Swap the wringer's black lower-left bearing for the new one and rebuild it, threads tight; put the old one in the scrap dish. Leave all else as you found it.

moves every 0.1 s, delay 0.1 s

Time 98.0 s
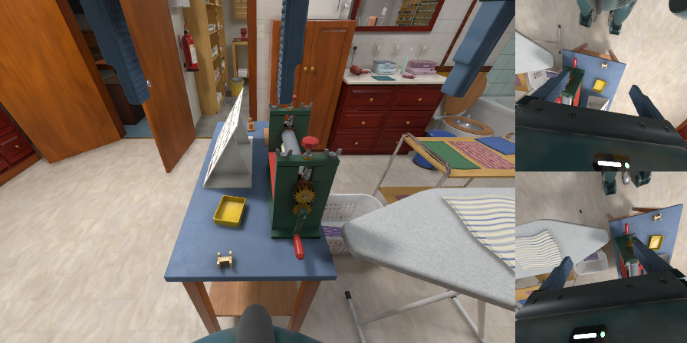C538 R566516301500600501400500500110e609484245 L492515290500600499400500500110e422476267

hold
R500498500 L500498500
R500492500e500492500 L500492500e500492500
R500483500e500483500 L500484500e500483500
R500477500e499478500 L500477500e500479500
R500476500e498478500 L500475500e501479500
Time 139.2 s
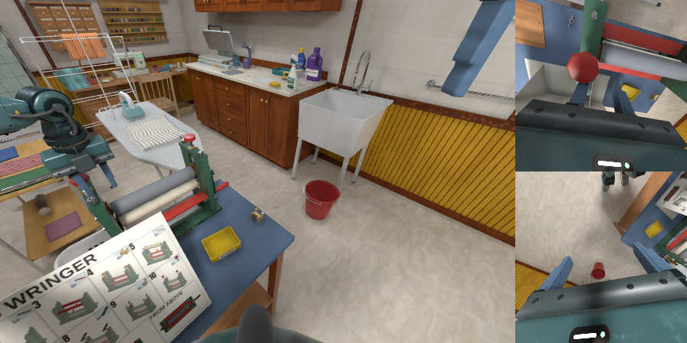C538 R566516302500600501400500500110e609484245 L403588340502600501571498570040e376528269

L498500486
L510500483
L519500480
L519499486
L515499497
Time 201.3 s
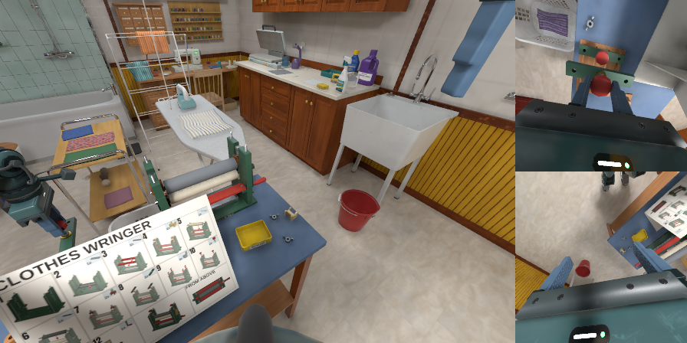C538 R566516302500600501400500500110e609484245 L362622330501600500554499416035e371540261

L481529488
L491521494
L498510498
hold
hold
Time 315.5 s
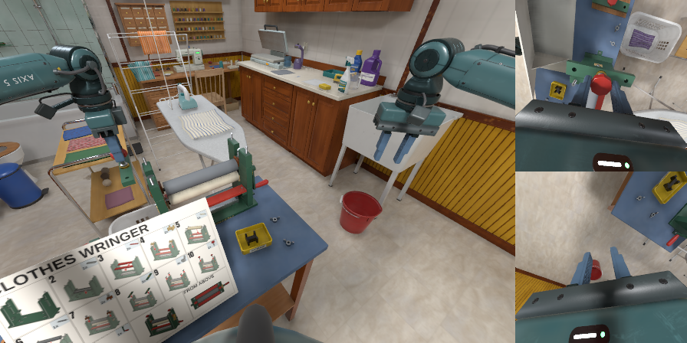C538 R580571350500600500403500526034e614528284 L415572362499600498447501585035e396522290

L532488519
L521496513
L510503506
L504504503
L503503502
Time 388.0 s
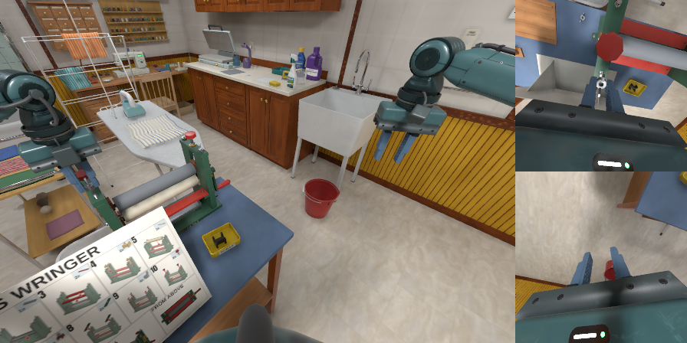C538 R580570350500600500403500526034e614528284 L403581336500600500572500570017e374532267

L500500500
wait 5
L500501500
L499503501
L499505501
L499506501
L499505501
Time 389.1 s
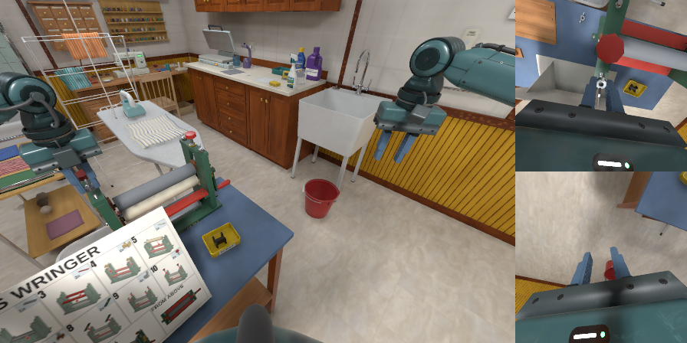C538 R580570350500600500403500526034e614528284 L403582337500600500572500570017e374533267

L498505501
L499506501
L500506500
L500505500
L500505500
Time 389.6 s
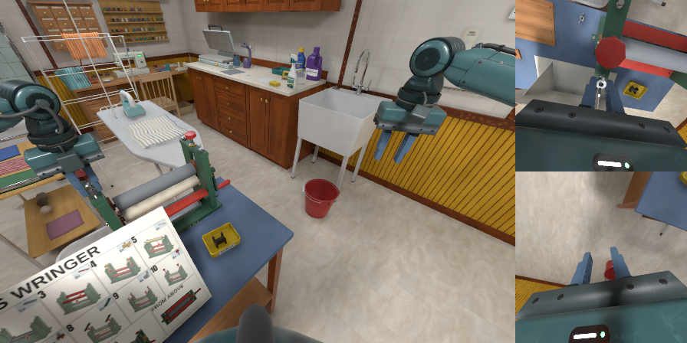C538 R580570350500600500403500526034e614528284 L402585337500600500572500570017e374534267

L500506500
hold
L500501501
hold
hold
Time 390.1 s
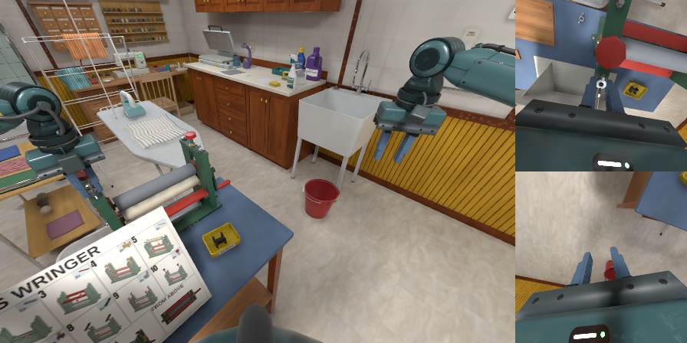C538 R580570350500600500403500526034e614528285 L402585337500600500572500570017e374534267

L500501500
hold
hold
hold
L500502500
hold
L500503500
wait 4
L501504499
L500503499
L499503499
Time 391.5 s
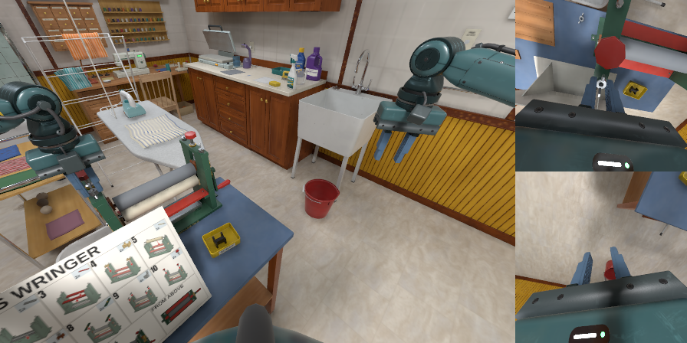C538 R580570350500600500403500526034e614528285 L402585337500600500572500570017e374534267

hold
L499503500
L498503501
L499504501
L500503501
hold
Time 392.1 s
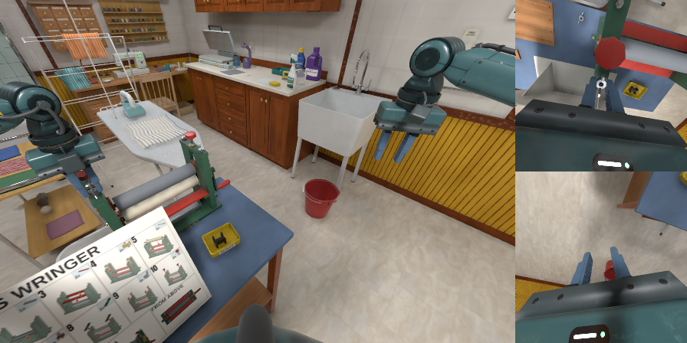C538 R579570350500600500403500526034e614528285 L402585337500600500572500570017e374534268

L501504501
L502503501
L502503500
L502503499
L502503499
L502503498
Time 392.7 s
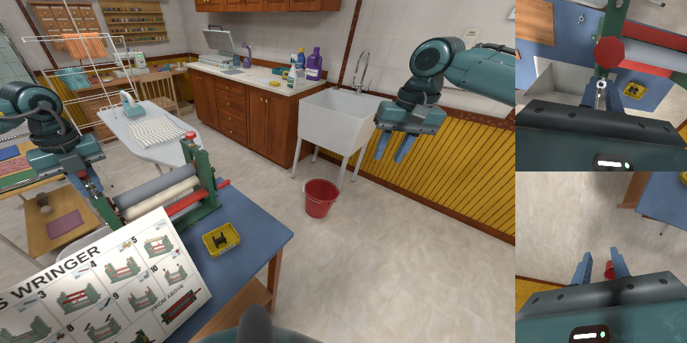C538 R580570350500600500403500526034e614528285 L403585337500600500572500570017e374534267

L500503497
hold
L499503497
hold
L499501500
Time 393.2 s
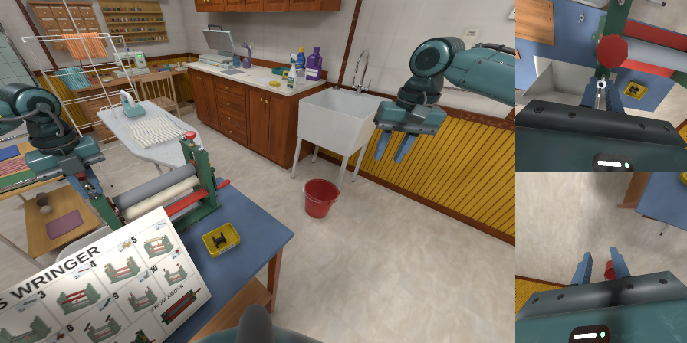C538 R580570350500600500403500526034e614528284 L402586336500600500572500570017e374534266

L500501500
L500502500
L500503500
L500504500
L500503500500499500500
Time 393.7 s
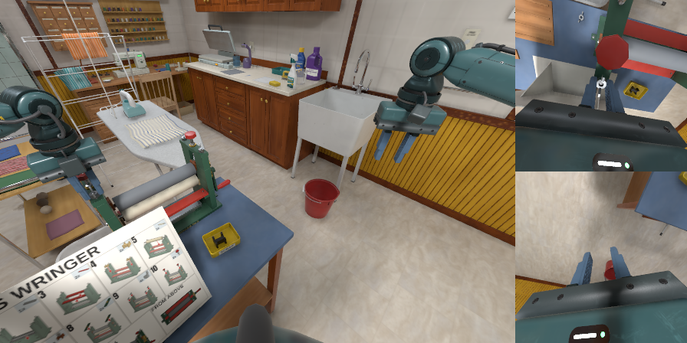C538 R580570350500600500403500526034e614528284 L402587337500600500572500570017e374535267

L500504500
L500504500500500499500
L500505500
hold
L500504500
L499504500500500500500
hold
L500500501
hold
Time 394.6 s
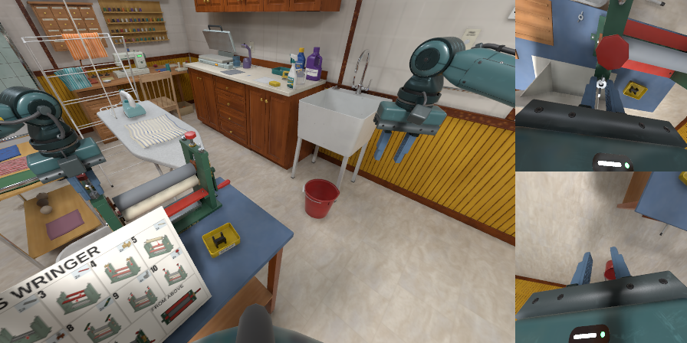C538 R579570350500600500403500526034e614528285 L402587337501600500571499570017e374535267

hold
hold
hold
L500500500500500500517
hold
hold
